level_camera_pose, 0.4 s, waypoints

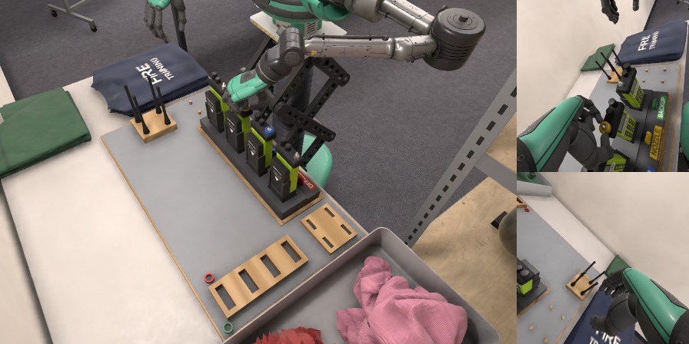R -238 512 894, 0 100 0, -71 0 -71, 47, tips 15 16 124, 21 78 126, 4 77 125, -13 77 122, -28 80 109. L -36 595 661, 0 100 2, 100 0 -8, 11, tips 17 -28 106, 18 -63 108, 6 -44 66, -10 -42 58, -22 -41 53. Base. Camera 786, 0 79 62, 100 0 0
R440628473500600500429500429047t500500500i500500500m500500500r500500500l500500500 L491649415500600502600500492011t500500500i500500500m500500500r500500500l500500500 B500500500

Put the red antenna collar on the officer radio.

R440628473501600500429500429047 L491645415500600501600500492018t499504500i499493500m500501505r500500502l501502505
